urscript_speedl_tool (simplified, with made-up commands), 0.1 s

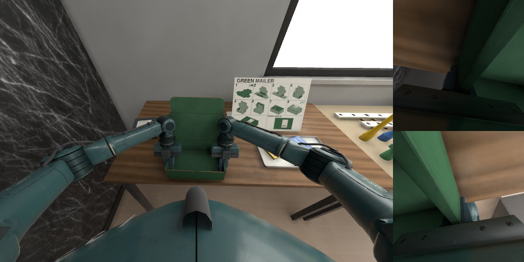R 116 536 295, -2 90 -44, 100 1 -4, 10. L -123 539 305, -1 91 -41, 100 -1 -5, 13. Base. Head 0 45. Camera 566, 0 70 71, 100 0 0

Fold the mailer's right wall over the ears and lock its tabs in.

right: speedl(in_tool([0.006, 0.001, 0.007, -0.01, -0.02, 0.09]), a=5)
right: rq_move(198)
left: speedl(in_tool([0.000, 0.000, 0.000, 0.00, 0.00, 0.00]), a=5)
left: rq_move(225)
set_base([0.000, 0.000, 0.00])
set_head([0.00, 0.00])
